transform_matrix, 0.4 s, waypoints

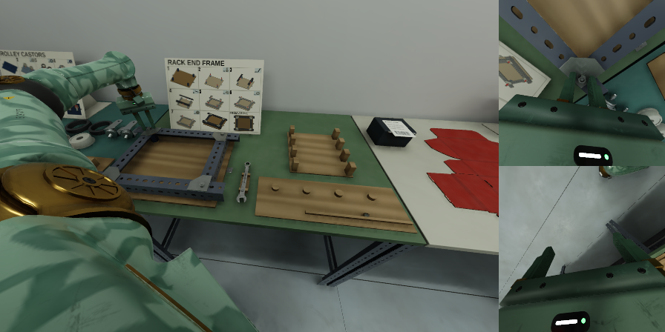R 341 -457 208, 0 -1 -100, 0 100 -1, 110. L 337 748 77, 0 0 -100, -94 33 0, 23. Base. Head 42 46. Camera 181 54 445, 51 47 -72, 67 -74 0
right matrix: -1.000 -0.003 0.001 0.341 -0.003 1.000 -0.008 -0.457 -0.001 -0.008 -1.000 0.208; gripper: 0.110
left matrix: -0.334 -0.943 0.004 0.337 -0.943 0.334 0.001 0.748 -0.002 -0.003 -1.000 0.077; gripper: 0.023
base: 0.000 0.000 0.000
head: 0.739 0.800

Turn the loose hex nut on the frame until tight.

right matrix: -1.000 -0.003 0.001 0.341 -0.003 1.000 -0.007 -0.457 -0.001 -0.007 -1.000 0.208
left matrix: 0.551 -0.834 0.003 0.337 -0.834 -0.551 0.000 0.749 0.002 -0.002 -1.000 0.077
head: 0.737 0.799
